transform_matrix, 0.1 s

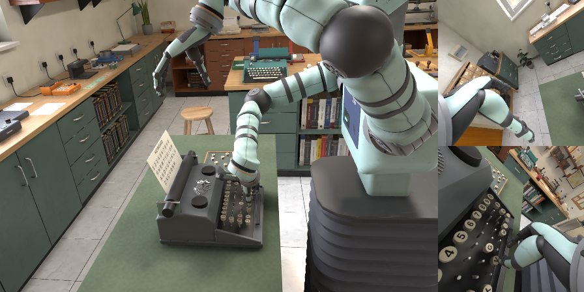R 356 -21 72, 2 7 -100, -32 -94 -7, 12, tips 13 22 105, 13 56 105, 5 37 62. L 469 241 544, 0 0 -100, -87 -50 0, 81, tips 13 10 103, 18 -89 104, 3 -90 105. Base. Camera 306 888 746, 14 -88 -46, -99 -12 -7
right matrix: 0.947 -0.321 0.022 0.356 -0.322 -0.945 0.066 -0.021 0.000 -0.070 -0.998 0.072; gripper: 0.012; thumb: 0.013 0.022 0.105; index: 0.013 0.056 0.105; middle: 0.005 0.037 0.062
left matrix: 0.502 -0.865 -0.002 0.469 -0.865 -0.502 -0.002 0.241 0.000 0.003 -1.000 0.544; gripper: 0.081; thumb: 0.013 0.010 0.103; index: 0.018 -0.089 0.104; middle: 0.003 -0.090 0.105
base: 0.000 0.000 0.000

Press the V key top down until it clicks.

right matrix: 0.947 -0.320 0.022 0.359 -0.321 -0.945 0.067 -0.022 0.000 -0.070 -0.998 0.063
left matrix: 0.502 -0.865 -0.003 0.469 -0.865 -0.502 0.000 0.241 -0.001 0.003 -1.000 0.544
